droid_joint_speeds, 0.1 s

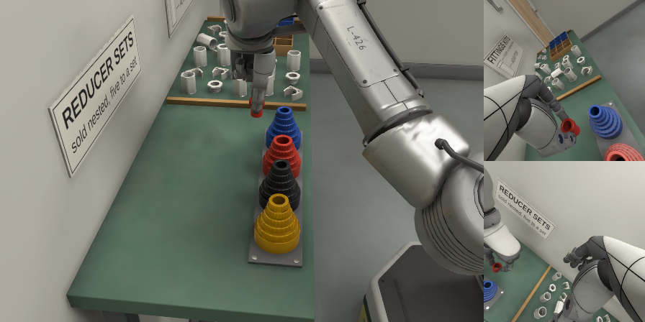R joints 106 51 -60 100 -99 97 -109, 558 -45 314, 0 0 -100, 100 0 0, 104, tips 9 -10 133, 25 112 135, 7 113 135, -11 113 131. L joints 60 45 -34 107 92 -83 -19, 621 98 106, 1 0 -100, -9 100 0, 10, tips 16 -32 134, 16 -68 135, 7 -48 68, -11 -46 60. Torso joints 651. Camera 631 741 469, 2 -79 -61, -100 -2 0

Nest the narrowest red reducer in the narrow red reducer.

[0.00, 0.00, 0.00, 0.00, 0.00, 0.00, 0.00, 0.00, 0.000, 0.000, 0.000, 0.000, 0.000, 0.000, 0.000, 0.000, 0.000, 0.000, 0.000, 0.000, -0.30, 0.41, 0.27, 0.41, 0.25, -0.03, -0.02, 1.00, 0.000, 0.000, 0.000, 0.000, 0.000, 0.000, 0.000, 0.000, 0.000, 0.000, 0.000, 0.000, 0.000]
